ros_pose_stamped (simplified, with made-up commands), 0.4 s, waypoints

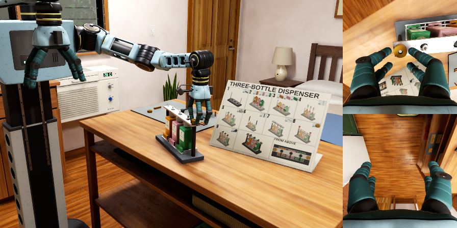R 555 -125 383, 0 0 -100, 0 100 0, 112, tips 19 -66 131, 19 66 131, -19 66 131, -19 -66 131. L 598 383 170, 0 0 -100, -91 41 0, 33, tips 19 25 131, 19 -25 131, -19 -25 131, -19 24 131. Base. Camera 1353 -445 548, -70 64 -31, 67 74 1
right_pose: {position: {x: 0.5552, y: -0.1253, z: 0.3825}, orientation: {x: -0.001, y: -1.000, z: 0.001, w: 0.000}}
right_gripper: {position: 0.1117}
right_thumb: {thumb_x: 0.0186, thumb_y: -0.0659, thumb_z: 0.1311}
right_index: {index_x: 0.0186, index_y: 0.0657, index_z: 0.1312}
right_middle: {middle_x: -0.0186, middle_y: 0.0657, middle_z: 0.1312}
right_ring: {ring_x: -0.0186, ring_y: -0.0657, ring_z: 0.1312}
left_pose: {position: {x: 0.5977, y: 0.3834, z: 0.1699}, orientation: {x: 0.541, y: -0.841, z: -0.001, w: 0.002}}
left_gripper: {position: 0.0330}
left_thumb: {thumb_x: 0.0186, thumb_y: 0.0246, thumb_z: 0.1313}
left_index: {index_x: 0.0186, index_y: -0.0246, index_z: 0.1312}
left_middle: {middle_x: -0.0186, middle_y: -0.0246, middle_z: 0.1308}
left_ring: {ring_x: -0.0186, ring_y: 0.0243, ring_z: 0.1309}
base: {forward: 0.0000, left: 0.0000, turn_left: 0.000}

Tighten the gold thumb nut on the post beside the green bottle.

right_pose: {position: {x: 0.5554, y: -0.1256, z: 0.3825}, orientation: {x: -0.001, y: -1.000, z: 0.001, w: 0.000}}
left_pose: {position: {x: 0.5970, y: 0.3836, z: 0.1692}, orientation: {x: 0.565, y: -0.825, z: -0.001, w: 0.002}}
left_gripper: {position: 0.0307}
left_thumb: {thumb_x: 0.0186, thumb_y: 0.0216, thumb_z: 0.1313}
left_index: {index_x: 0.0186, index_y: -0.0216, index_z: 0.1312}
left_middle: {middle_x: -0.0186, middle_y: -0.0221, middle_z: 0.1308}
left_ring: {ring_x: -0.0186, ring_y: 0.0213, ring_z: 0.1309}
base: {forward: -0.0001, left: 0.0000, turn_left: 0.000}
